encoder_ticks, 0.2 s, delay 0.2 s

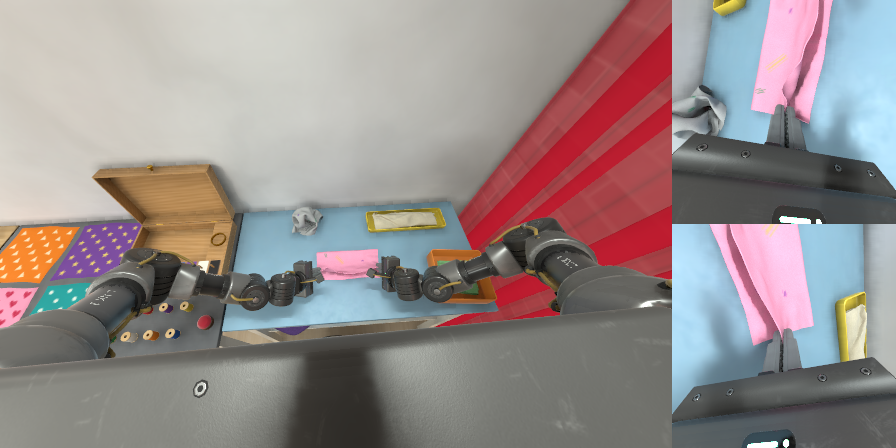R joints 48 35 -125 99 22 -53 11, 430 -197 42, 59 15 -79, 80 -4 60, 2. L joints 46 22 -119 90 16 -40 11, 431 36 44, 51 -46 -73, -81 3 -59, 2. Torso joints 917. Base. Head -5 57. Camera 120 -6 839, 54 -5 -84, -9 -100 0
2598,2446,627,3171,2302,1444,2171,2,2572,2302,696,3076,2231,1598,2173,2,917,0,0,2048,1992,2697

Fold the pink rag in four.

2520,2427,631,3115,2480,1466,2025,0,2528,2279,651,3025,2375,1607,2078,4,916,0,0,2048,1994,2697
